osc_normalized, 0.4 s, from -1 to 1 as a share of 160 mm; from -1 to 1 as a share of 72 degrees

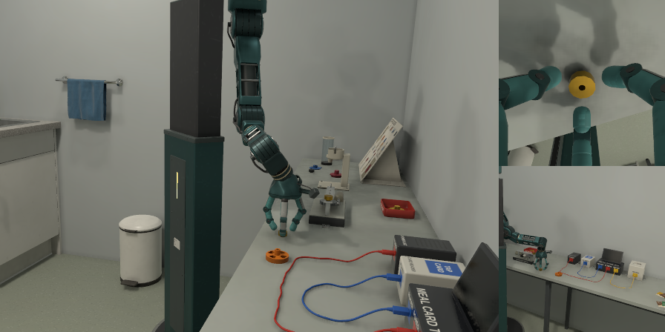R -24 -384 26, 0 0 -100, -98 18 0, 43, tips 0 -30 152, 26 15 152, -26 15 152. Base. Camera -788 -1301 453, 56 80 -21, 83 -56 4

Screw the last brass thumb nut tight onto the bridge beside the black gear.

[0.000, 0.006, -0.051, 0.000, 0.000, 0.000, 0.57, 0.000, 0.051, 0.000, -0.042, -0.026, 0.000, 0.043, -0.028, 0.000, 0.000, 0.000, 0.000]
